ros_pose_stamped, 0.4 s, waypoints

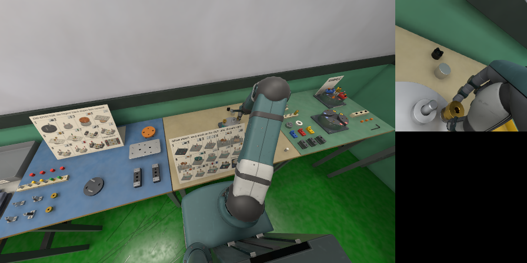R 615 -284 98, 0 1 -100, 87 -49 0, 11, tips 10 28 125, 20 63 125, 7 45 69. Base. Camera 13 157 818, 59 -12 -80, -20 -98 0
pose: {position: {x: 0.6154, y: -0.2836, z: 0.0977}, orientation: {x: -0.862, y: -0.507, z: -0.003, w: 0.003}}
gripper: {position: 0.0113}
thumb: {thumb_x: 0.0099, thumb_y: 0.0278, thumb_z: 0.1247}
index: {index_x: 0.0196, index_y: 0.0635, index_z: 0.1251}
middle: {middle_x: 0.0066, middle_y: 0.0449, middle_z: 0.0692}
base: {forward: 0.0000, left: 0.0000, turn_left: 0.000}

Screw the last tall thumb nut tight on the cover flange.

pose: {position: {x: 0.6150, y: -0.2836, z: 0.0984}, orientation: {x: -0.862, y: -0.507, z: -0.003, w: 0.003}}
gripper: {position: 0.0165}
thumb: {thumb_x: 0.0149, thumb_y: 0.0234, thumb_z: 0.1249}
index: {index_x: 0.0145, index_y: 0.0693, index_z: 0.1253}
middle: {middle_x: 0.0066, middle_y: 0.0448, middle_z: 0.0693}
